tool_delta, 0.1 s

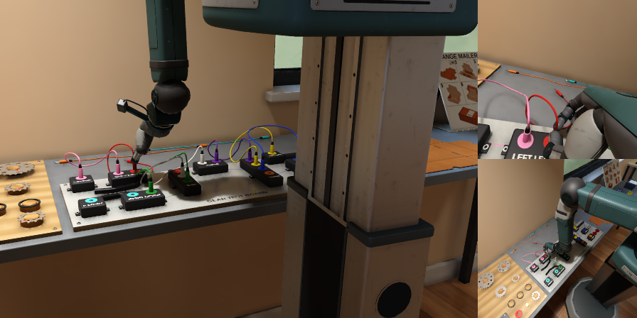R -244 368 1105, -41 91 -3, -7 0 100, 0, tips 19 35 106, 19 55 108, 7 43 67. Base. Camera 426, 1 31 95, 100 -2 0

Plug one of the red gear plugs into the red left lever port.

R495498511501500500501t503522485i505479483m500500497 B500500500
